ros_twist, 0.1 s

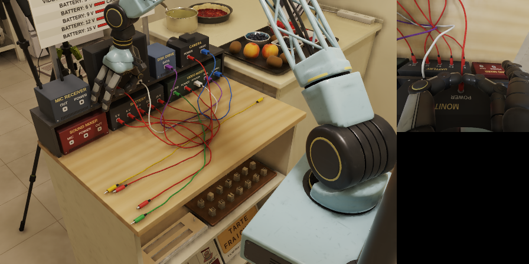R 827 -93 168, 12 3 -99, 13 99 4, 0, tips 0 -13 159, 30 94 176, 0 7 161, -30 95 176. Camera -56 687 832, 48 -65 -59, -81 -59 0

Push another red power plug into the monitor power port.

twist: {linear: {x: 0.026, y: -0.001, z: 0.014}, angular: {x: -0.04, y: -0.11, z: 0.14}}
gripper: {position: 0.000}
thumb: {thumb_x: 0.000, thumb_y: 0.000, thumb_z: 0.000}
index: {index_x: 0.000, index_y: 0.000, index_z: 0.000}
middle: {middle_x: 0.000, middle_y: 0.000, middle_z: 0.000}
ring: {ring_x: 0.000, ring_y: 0.000, ring_z: 0.000}
